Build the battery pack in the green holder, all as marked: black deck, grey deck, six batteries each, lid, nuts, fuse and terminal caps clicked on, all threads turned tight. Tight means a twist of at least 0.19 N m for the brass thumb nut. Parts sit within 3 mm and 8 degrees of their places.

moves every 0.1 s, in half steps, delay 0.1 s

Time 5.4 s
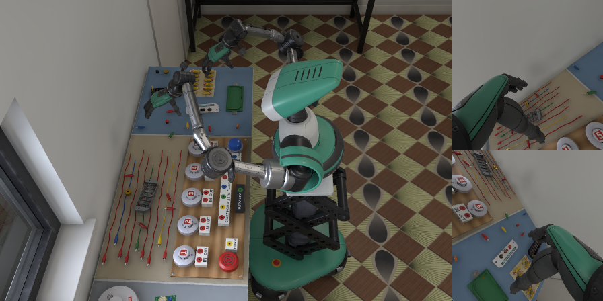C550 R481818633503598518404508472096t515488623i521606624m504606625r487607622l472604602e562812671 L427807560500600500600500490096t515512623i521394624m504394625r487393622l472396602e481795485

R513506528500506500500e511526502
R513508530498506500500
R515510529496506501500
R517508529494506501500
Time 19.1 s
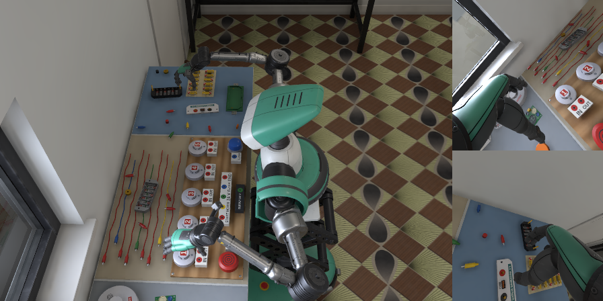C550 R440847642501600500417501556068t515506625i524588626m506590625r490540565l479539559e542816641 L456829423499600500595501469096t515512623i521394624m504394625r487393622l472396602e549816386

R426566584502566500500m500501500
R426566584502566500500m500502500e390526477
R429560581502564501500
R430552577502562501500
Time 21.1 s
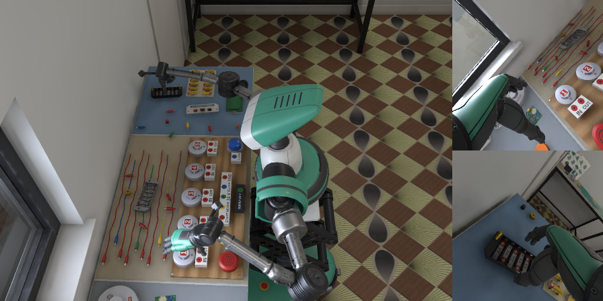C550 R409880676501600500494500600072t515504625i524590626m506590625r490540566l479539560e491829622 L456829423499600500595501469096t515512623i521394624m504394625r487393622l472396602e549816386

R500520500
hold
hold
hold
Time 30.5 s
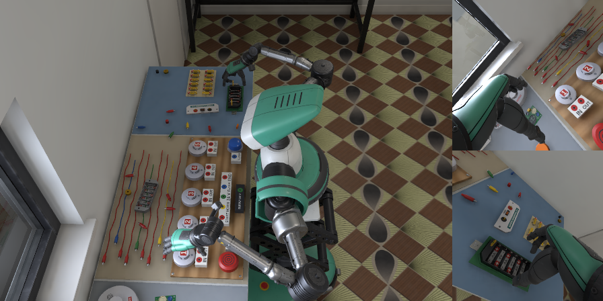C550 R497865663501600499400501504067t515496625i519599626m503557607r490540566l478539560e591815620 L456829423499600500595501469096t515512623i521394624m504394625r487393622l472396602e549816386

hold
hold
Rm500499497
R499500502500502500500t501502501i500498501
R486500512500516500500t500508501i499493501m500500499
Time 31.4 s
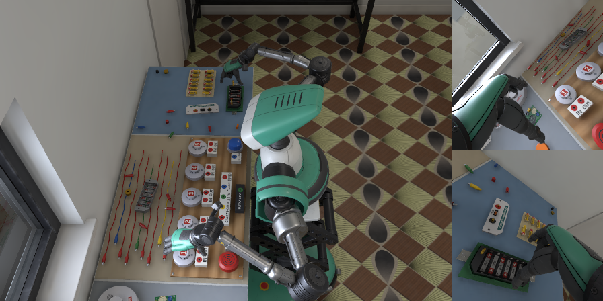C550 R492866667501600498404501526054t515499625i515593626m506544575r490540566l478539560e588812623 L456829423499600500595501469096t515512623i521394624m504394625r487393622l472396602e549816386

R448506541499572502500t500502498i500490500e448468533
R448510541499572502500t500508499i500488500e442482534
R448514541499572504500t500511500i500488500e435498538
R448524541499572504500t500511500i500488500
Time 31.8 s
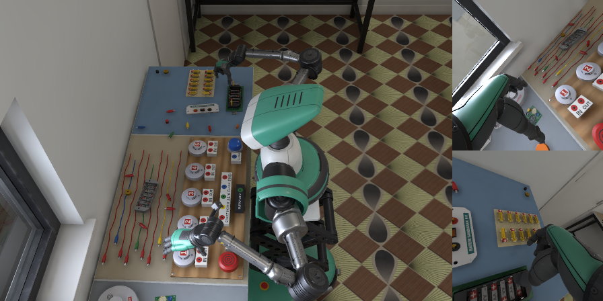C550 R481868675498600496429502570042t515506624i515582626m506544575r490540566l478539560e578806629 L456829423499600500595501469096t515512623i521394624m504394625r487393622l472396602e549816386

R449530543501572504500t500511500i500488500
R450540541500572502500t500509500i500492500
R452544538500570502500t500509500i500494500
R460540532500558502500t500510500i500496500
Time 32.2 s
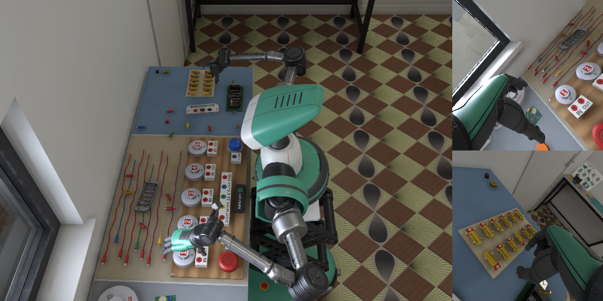C550 R470874684494600497472501596022t515519624i515568626m506544575r490540566l478539560e561809637 L456829423499600500595501469096t515512623i521394624m504394625r487393622l472396602e549816386

R471530525502546501500t501503499i501493498m500500499r500500499l501500499
R485516514502526501500t500501500i500499500m500500499r499500500l501500500
Rt500501500i500499500m500500499
Rt500509499i500494499m500500499r500500499l500500499
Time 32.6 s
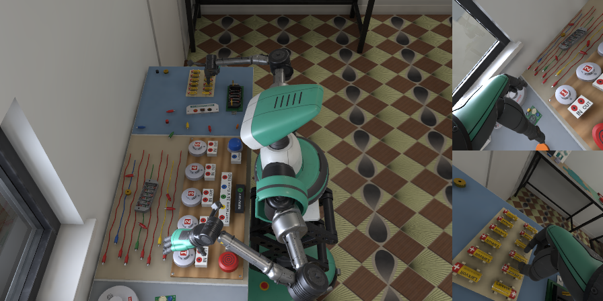C550 R463880689492600500505501600012t515526624i516562625m506544574r490540566l479539559e548815641 L456829423499600500595501469096t515512623i521394624m504394625r487393622l472396602e549816386

Rt500502500i500501500m500500501r501500500l500500499
R500502502t500501500m500500501l500501500
R499514502r500500501l500500501
R499526502
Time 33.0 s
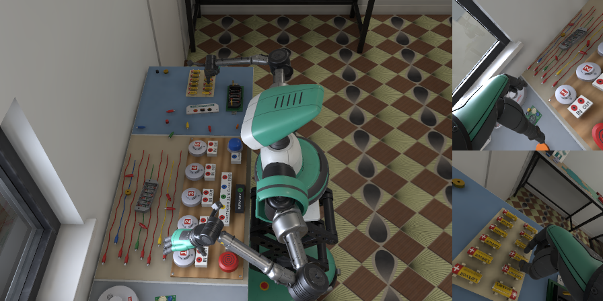C550 R464880689492600500505500600009t515530624i516562625m506544574r491540566l479539559e547815641 L456829423499600500595501469096t515512623i521394624m504394625r487393622l472396602e549816386

R498530500
R500526500
R502516500
hold
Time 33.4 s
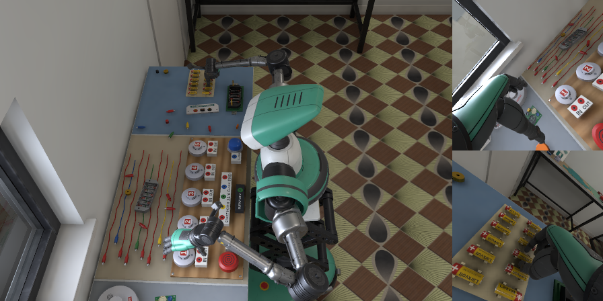C550 R463886690492600500505500600010t515529624i516564625m506544574r490540566l479539560e546816641 L456829423499600500595501469096t515512623i521394624m504394625r487393622l472396602e549816386

Ri499500500
Rt499500500
Rt499502500i499498500
Rt499504500i500496500
Rt500504500
Rt500504500i501495500
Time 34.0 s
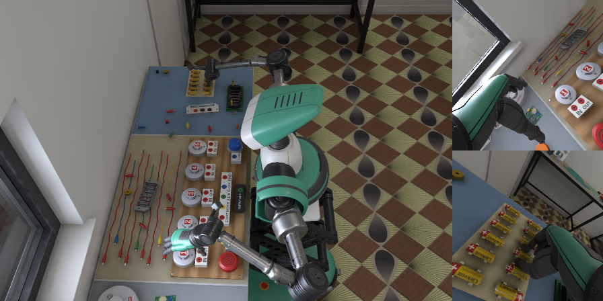C550 R464887690492600500505500600007t515531624i515563625m506544574r490540566l479539560e546816641 L456829423499600500595501469096t515512623i521394624m504394625r487393622l472396602e549816386

Rt500499500i501495500
Rt500502499i500498499
Rt501507498i501494498m500500498r500500498l500500498
Rt501513496i501490496m500500497r500500497l501500497
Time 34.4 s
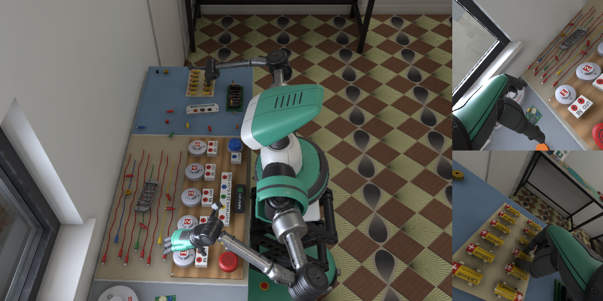C550 R464887690492600500505500600005t515532624i516559626m506544574r490540566l479539560e546816641 L456829423499600500595501469096t515512623i521394624m504394625r487393622l472396602e549816386

R500498500t501514496i502488496
R498486500t500510497i501492497m500500497r500500497l501501497
R500472498t500505499i501496499m500500497r500500497
R510456489498500500500m500500497l500500498
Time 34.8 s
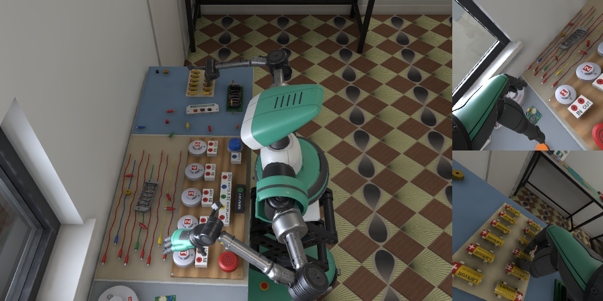C550 R463886690492600500505500600002t515534624i516558625m506544571r490540563l479539557e546816641 L456829423499600500595501469096t515512623i521394624m504394625r487393622l472396602e549816386

R521446476496500501500m500500497r500500497l500500498
R541438457493500506500m500500497l500500498
R557440437490500509500t501507498i501493498m500500497r500501498l500501498e583470478
R570450425488498509500t501508498i501492498m500500497r500501498e595472469
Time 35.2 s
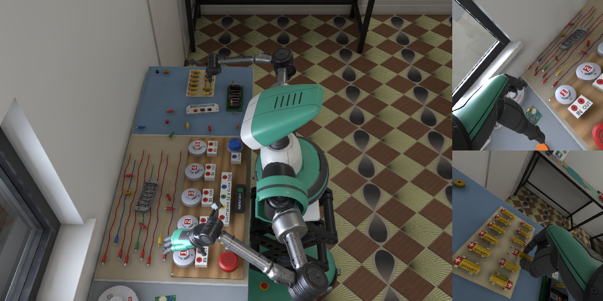C550 R467875685490599498505503600003t515534624i516559625m506544568r490540560l479540554e553812640 L456829423499600500595501469096t515512623i521394624m504394625r487393622l472396602e549816386

R575468418486498510500t501510497i501491497m500500497l500501498
R578484415484498510500t501511497i501490497m500501498r499501498
R578496415483498508500t502512496i502488496m500501498
R573500421485500508500t502514495i502487495l500501499
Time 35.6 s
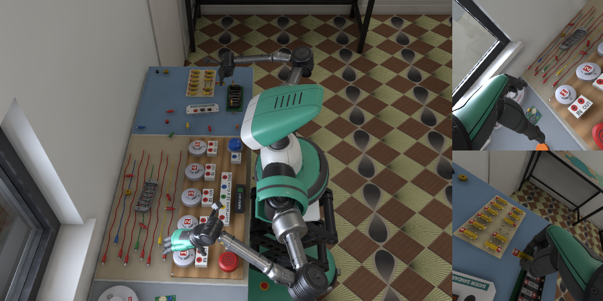C550 R482868668483598489503512599002t515534624i516558625m506544564r490541558l478541552e574806632 L456829423499600500595501469096t515512623i521394624m504394625r487393622l472396602e549816386

R564504431485500508500t502514496r500501499
R549518447489500507500e555502454
R535534465493500504500r500502499e536504469
R518546481t502512496i502490496e514504488
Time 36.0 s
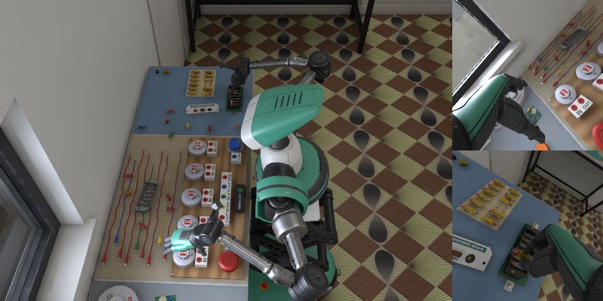C550 R496869653478596481502520598002t515534624i516558625m507545563r490542556l478542551e589804620 L456829423499600500595501469096t515512623i521394624m504394625r487393622l472396602e549816386

R507548494t501507498i501494498
R500530498t501506498i501496498r500500501
R500512500m500499501r500499501l501499501
Rm500499502
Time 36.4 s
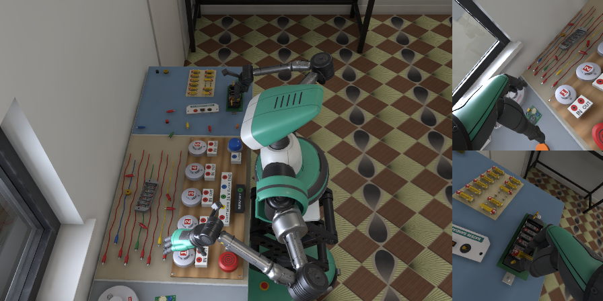C550 R498878651477595479502522597003t515534624i516559625m507545563r490543556l478542551e590805619 L456829423499600500595501469096t515512623i521394624m504394625r487393622l472396602e549816386

Rt501505499i500494499r500499501
R500500500
R498508500498502500500
R496518499498506500500
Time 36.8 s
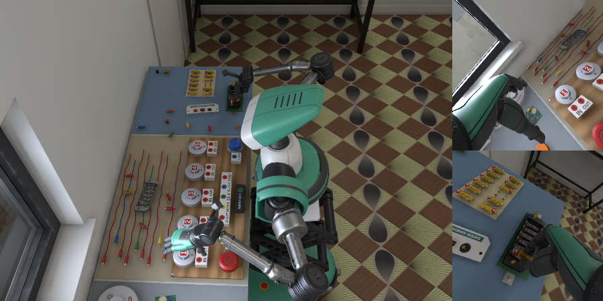C550 R498878651477595479502522597003t515534624i516559625m507544565r490542557l479541552e590805619 L456829423499600500595501469096t515512623i521394624m504394625r487393622l472396602e549816386

R498520499
R500518500
R500510500
hold
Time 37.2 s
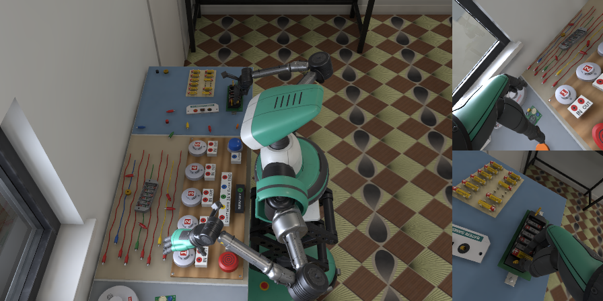C550 R498882650476595479505523597003t515534624i516559625m507544565r490542558l479541552e589805621 L456829423499600500595501469096t515512623i521394624m504394625r487393622l472396602e549816386

Rt501507498i501494498l500500501
Rt501506498
Rt500505499i500496499
R500504502t500501500i500499500l500500499
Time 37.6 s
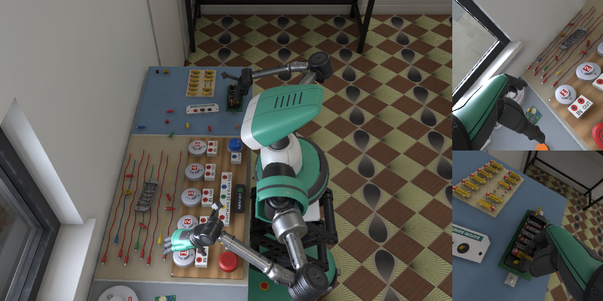C550 R498882650476595479505523597002t516534624i516559625m507544565r490542558l478541553e588805621 L456829423499600500595501469096t515512623i521394624m504394625r487393622l472396602e549816386

Rt500499500i500501500
R500504502t500499500i500501500
R499502502t500498500i500502500
R498496500t500497500i500502500
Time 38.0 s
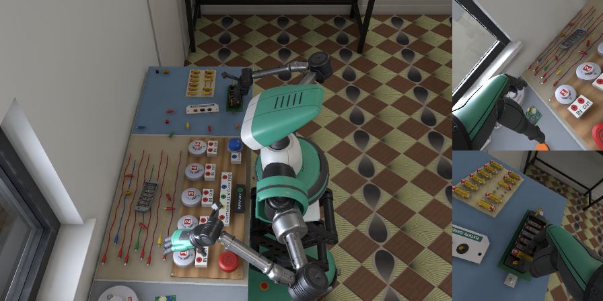C550 R498882651476595479505523597005t516532624i516560626m507544565r490542558l478541552e588805621 L456829423499600500595501469096t515512623i521394624m504394625r487393622l472396602e549816386

R498488500501500496500
R494482501508496473500i500502500m500500502r500500502l501500502
R490480500513492454500r500499504l501499504
R489488498510494465500t499500500m500497504l500499503
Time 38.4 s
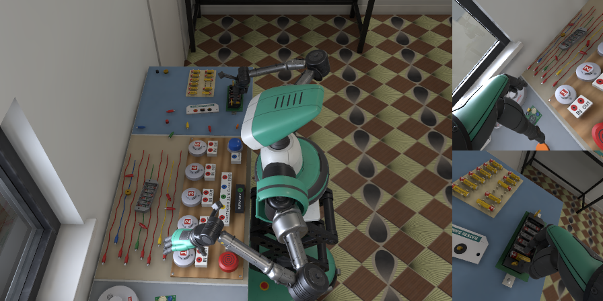C550 R498879651488598482506519598008t516530624i516562626m507544566r490542559l478541553e586804623 L456828423499600500595501470096t515512623i521394624m504394625r487393622l472396602e549816386

R496496499504498485500m500498505r500500504l500499505
Rr500501503
R502498500t500501500r500500502l501499504
Rt500503500i500496500m500502504r500499503
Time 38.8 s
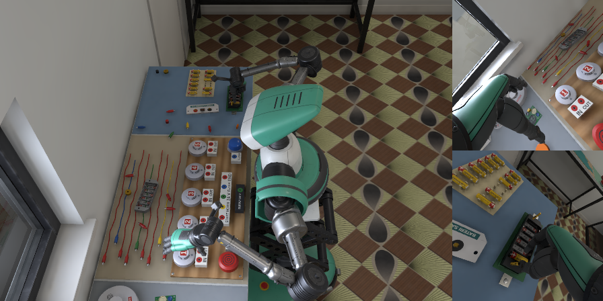C550 R497879651500599485506515599008t515530625i516563626m507542571r490542563l478539558e578803628 L456829423499600500595501469096t515512623i521394624m504394625r487393622l472396602e549816386

R494500501t500506500i500494500
R488502501i500494500
R490506500t500505500i501494500e492510508
R494508501t500505500i501494500
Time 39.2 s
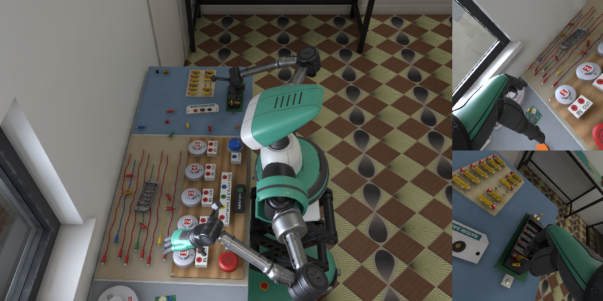C550 R496879651500599485506515599001t515535625i516558626m507544574r490540566l479539560e577803629 L456829423499600500595501469096t515512623i521394624m504394625r487393622l472396602e549816386

R498510500t501505500i501494500
R498514500t500505500i500495499
R500514500t500501500
R500514502t501506498i501493498m500500499r500500499l500501499
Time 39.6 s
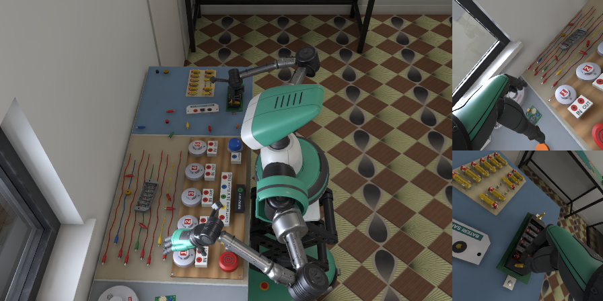C550 R495881652500599485506515599000t514540625i517552626m507544574r490540566l479539560e576805630 L456829423499600500595501469096t515512623i521394624m504394625r487393622l472396602e549816386

R503514503t502508497i502492497m500500497r500500498l500501498
R505516503t502509497i502491497r500500497l500500497
R505518505i501492497m500500497r500500497l500500497
R503518505m500500497r500500497
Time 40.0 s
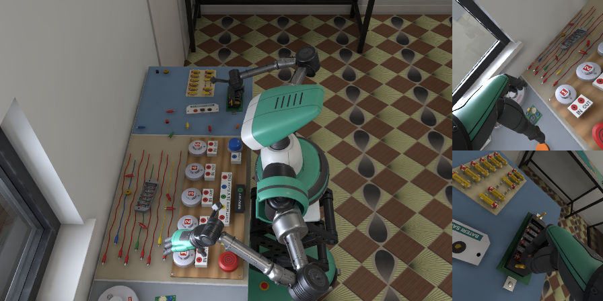C550 R496882652499599485505515599000t515539624i518550625m507544572r490540563l479539557e576804630 L456829422499600500595501470096t515512623i521394624m504394625r487393622l472396602e549816386

R503516505m500500497r500501498l500501498
R505516503
hold
hold
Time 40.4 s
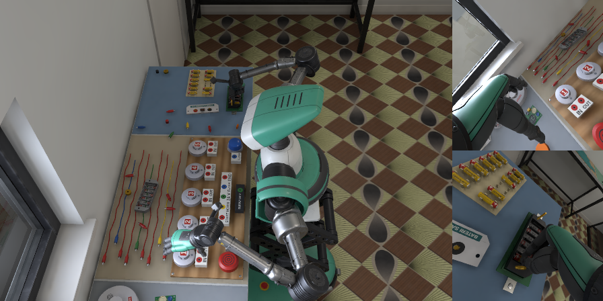C550 R496883653499599485506515599000t515538625i517548625m507544569r490541561l478540555e576804630 L456829423499600500595501470096t515512623i521394624m504394625r487393622l472396602e549816386

R504498501
R502482501t500506498i500499499m500500501r500500501l501500501
R500458502t500497499i499509501m500500504r500499503l501499502
R495438503502500501500t500492500i498516501m500500505r500499505l500499504
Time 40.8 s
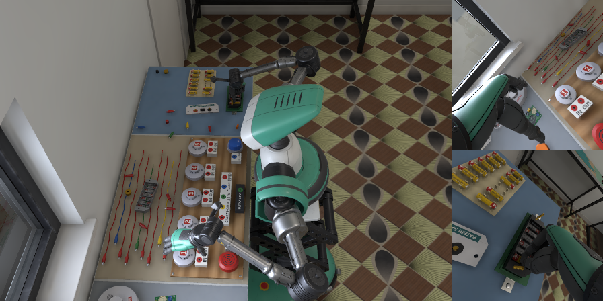C550 R496880653500599485506515599000t515538625i517548625m507544569r490541561l479540555e577804630 L456829423499600500595501469096t515512623i521394624m504394625r487393622l472396602e549816386

R467436518505500505500t501492500i498518502m500500505r500499503l500499504
R437446538508500506500i499511499r500500502l500500502e460520528
R412474552511500510500t500497500l500500501
R403502558513502511500
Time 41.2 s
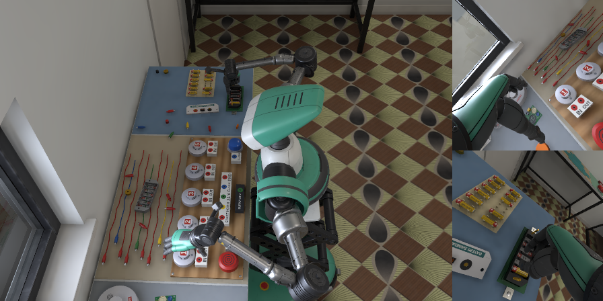C550 R487868658496599489505511599009t515530625i515564626m507544575r490540565l479539559e574805631 L456829423499600500595501469096t515512623i521394624m504394625r487393622l472396602e549816386

R406534556513502511500
R414552552513500511500
R432554541510500508500
R452546530508500506500
